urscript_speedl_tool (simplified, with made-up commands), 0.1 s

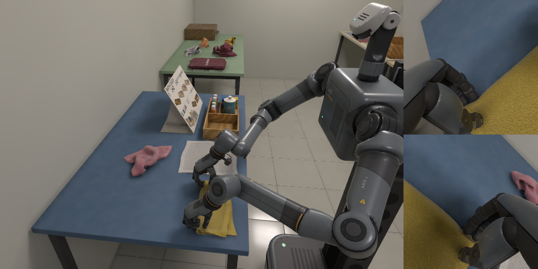R 14 763 859, 12 99 -1, -99 12 2, 20, tips 17 29 123, 25 66 125, 6 66 124, -13 41 63. L -12 765 643, 11 99 -1, 98 -11 -17, 20, tips 17 -29 123, 25 -64 125, 6 -66 125, -13 -41 64. Base. Camera 789, 0 52 85, 100 1 0

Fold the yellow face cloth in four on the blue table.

right: speedl(in_tool([-0.001, 0.006, -0.003, 0.00, 0.00, 0.00]), a=5)
right: rq_move(171)
right: set_thumb([0.000, 0.000, 0.000])
right: set_index([0.000, 0.000, 0.000])
right: set_middle([0.000, 0.000, 0.000])
right: set_ring([0.000, 0.000, 0.000])
left: speedl(in_tool([0.000, 0.000, 0.000, 0.00, 0.00, 0.00]), a=5)
left: rq_move(167)
left: set_thumb([0.000, 0.000, 0.000])
left: set_index([0.000, 0.000, 0.000])
left: set_middle([0.000, 0.000, 0.000])
left: set_ring([0.000, 0.000, 0.000])
set_base([0.000, 0.000, 0.00])
